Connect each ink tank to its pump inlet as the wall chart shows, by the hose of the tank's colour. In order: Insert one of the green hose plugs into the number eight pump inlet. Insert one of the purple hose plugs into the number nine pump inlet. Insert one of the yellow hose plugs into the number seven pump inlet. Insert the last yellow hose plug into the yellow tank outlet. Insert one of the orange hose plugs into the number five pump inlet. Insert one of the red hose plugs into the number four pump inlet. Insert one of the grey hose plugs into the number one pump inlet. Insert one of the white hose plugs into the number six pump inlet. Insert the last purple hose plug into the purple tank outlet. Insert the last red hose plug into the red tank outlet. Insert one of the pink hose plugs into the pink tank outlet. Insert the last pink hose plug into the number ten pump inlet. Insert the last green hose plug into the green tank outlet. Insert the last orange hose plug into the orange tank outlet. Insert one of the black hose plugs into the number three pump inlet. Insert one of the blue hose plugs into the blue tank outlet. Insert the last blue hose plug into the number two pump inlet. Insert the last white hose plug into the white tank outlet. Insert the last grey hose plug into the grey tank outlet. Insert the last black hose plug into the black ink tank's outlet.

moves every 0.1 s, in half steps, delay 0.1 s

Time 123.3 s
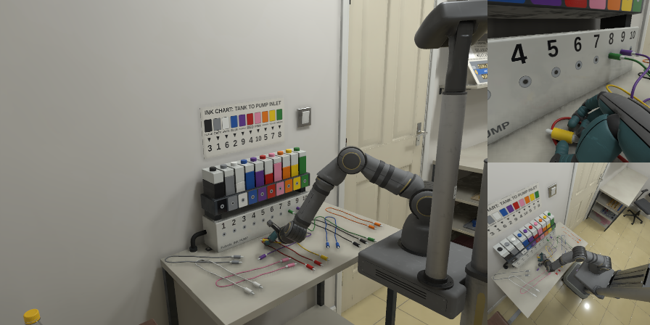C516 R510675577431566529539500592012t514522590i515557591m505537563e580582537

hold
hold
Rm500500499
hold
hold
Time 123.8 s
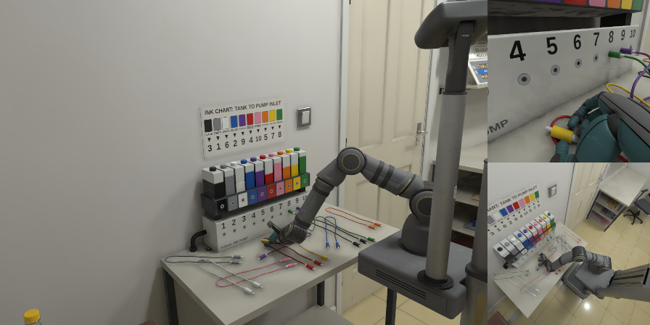C516 R510675577431566529539500592012t514522590i515557591m505537562e580583537

Rt500505500i500496500
hold
Ri500496500
Ri500495500
hold
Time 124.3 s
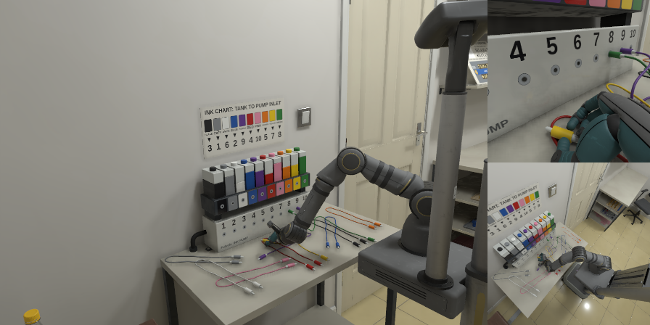C516 R510675577431566529539500592006t514527590i515553591m505536562e580583537

Rt500501500i500495500
Rt500502500i500497500
Rt500498500i500499500
Rt501502498i501496498
Rt501507496i502492495m500500497
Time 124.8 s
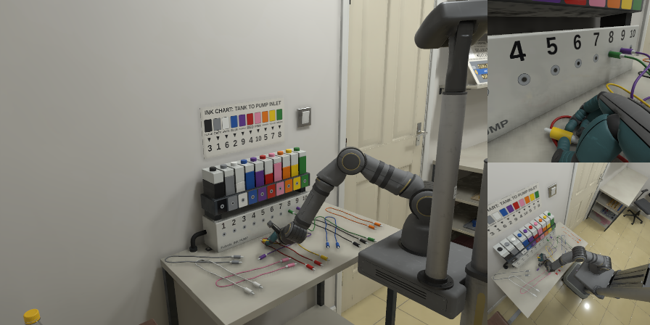C516 R510675577431566529539500592004t514527591i515549592m505536562e580583537

Rt501512494i502489493
Rt501513494i502488493
Rt501509496i500491495m500500497
Rt501506497i498494497
Rm500500497
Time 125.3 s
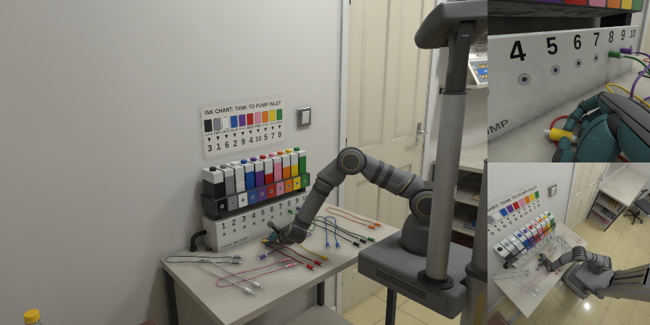C516 R510675577431566529539500592002t514528590i517548592m505537559e580583537

Rm500500497
hold
hold
R502472501t501508497i501492496m500501498
R507444502500504500500t501510495i501490494
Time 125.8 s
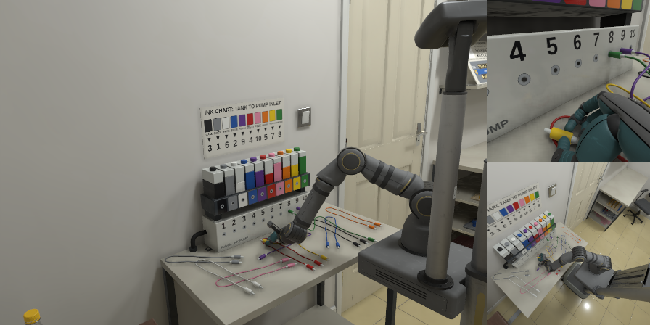C516 R510675577431566529539500592003t515527590i516548592m505537555e580583537

R523414509500512498500
R542404518499522494500t501511495i502489494
R569416528495536489500t501512494i502488493
R592442537490548486500t501514493i502486491
R606478544488554486500t502517491i499485489
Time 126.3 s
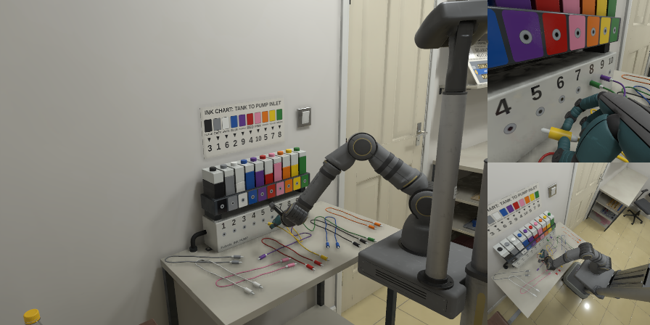C516 R519657581439569538553500585003t514528590i519547592m505538553e588571536

R603502549488556486500t503519489i500483487
R575520562489548488500t504521487i503481485
R541526572491540490500t505522485i504480483
R506526573494524493500t504521487i504481486
R488518559497512497500t503517490i503484489m500501499
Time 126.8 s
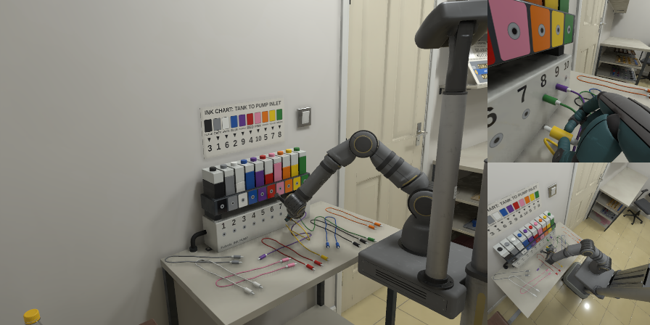C516 R536659594461577551580500560003t514527591i516548592m505538553e591570541

R486508536t503516491i503486491
Rt503518489i503484489
R499500504t503514492i503487492
Rt502511494i502489494
hold
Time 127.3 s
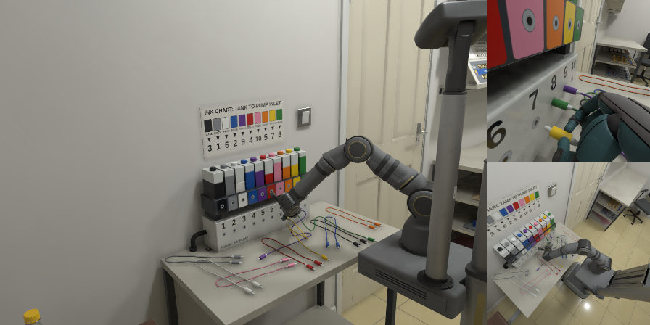C516 R534661600464578551581500558003t514527591i515548592m505539552e588575544

Rm500499500
hold
hold
hold
hold
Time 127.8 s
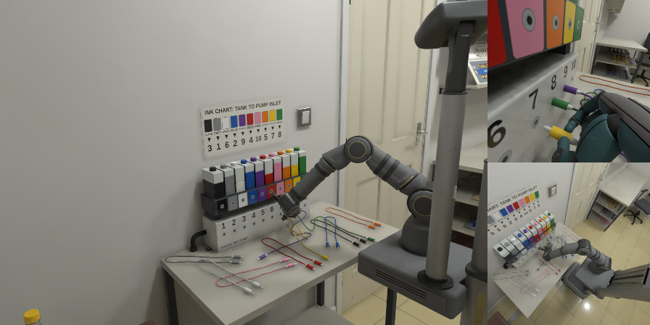C516 R534661600464578551581500558003t515527591i515547593m505538552e588575544

hold
hold
hold
hold
hold
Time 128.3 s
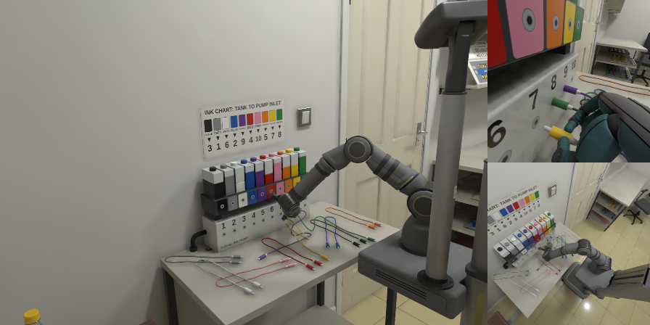C516 R534661600464578551581500558003t515528591i515547593m505538552e588575544

hold
hold
hold
hold
hold
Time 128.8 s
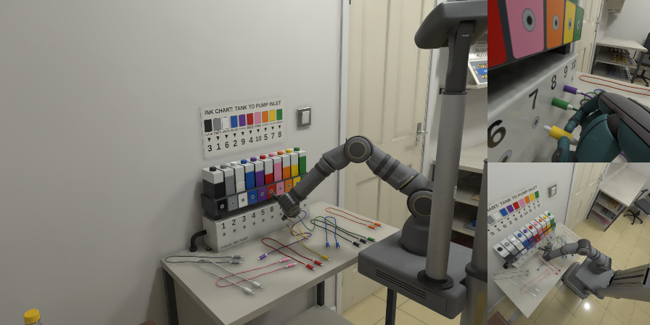C516 R534661600464578551581500558002t515528590i515547592m505538552e588575544

hold
R500494506490498494500
R497488511483496488500
R494488516483496490500
R493494514
R493498512
